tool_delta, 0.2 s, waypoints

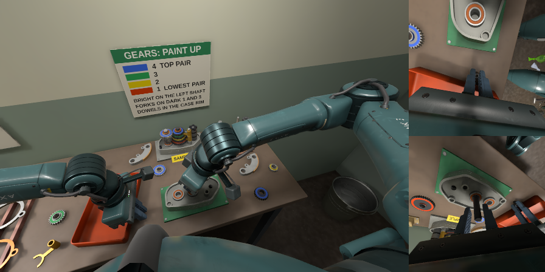R -36 418 255, -31 93 19, -53 0 -85, 27. L -171 473 192, 23 97 5, 21 0 -98, 9. Base. Camera 497, 0 69 72, 100 0 0

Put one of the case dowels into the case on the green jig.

R499501496 L500500500500500500491 B500500500
